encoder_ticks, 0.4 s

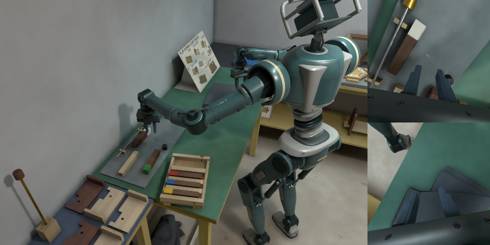R joints 67 10 -72 83 -104 103 -102, 428 8 141, -19 3 -98, 14 99 0, 40. L joints 18 68 -12 71 -109 87 -49, 408 593 94, 7 -4 -100, -57 -82 0, 30. Torso joints 422. Base. Camera -663 980 989, 70 -38 -60, -50 -87 -3
2805,2163,1234,2998,862,3217,885,40,2254,2819,1916,2854,807,3037,1494,30,422,0,0,2048

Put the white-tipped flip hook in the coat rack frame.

2805,2163,1234,2998,863,3217,885,40,2569,2694,1759,2575,675,3077,1170,30,422,0,0,2048
